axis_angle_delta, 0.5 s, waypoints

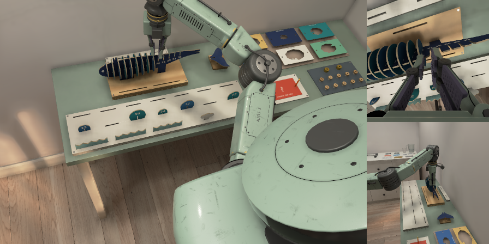R 810 26 128, 0 -1 -100, -29 -96 1, 12. Base. Camera 48 266 971, 47 -24 -85, -31 -94 9

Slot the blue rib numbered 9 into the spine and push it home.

position: -0.2 0.1 0.4; rotation: -0.56 0.55 0.62 0.2; gripper: 1.2
base: 0.0 0.0 0.0
